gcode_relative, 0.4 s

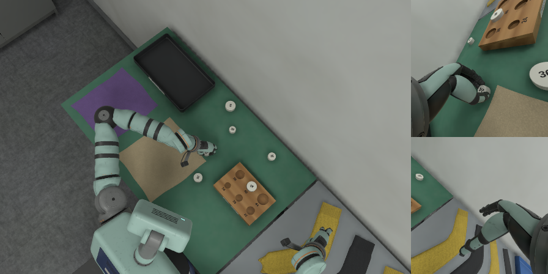R 584 -312 276, 0 0 -100, 100 0 0, 81, tips 13 -10 103, 18 89 104, 3 90 105. L 556 181 21, 0 0 -100, -86 50 0, 17, tips 13 -25 104, 18 -54 105, 4 -56 105. Base. Camera 256 -149 1555, 21 24 -95, 77 -64 1

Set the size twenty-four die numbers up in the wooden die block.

T2 G91 G1 X0.4 Y-0.3 Z2.7 A0.0 B0.0 C0.0 S0.4
T2 M100 (thumb) -1.0 -2.3 0.3
T2 M100 (index) 0.6 3.0 0.0
T2 M100 (middle) 0.0 3.6 -1.2
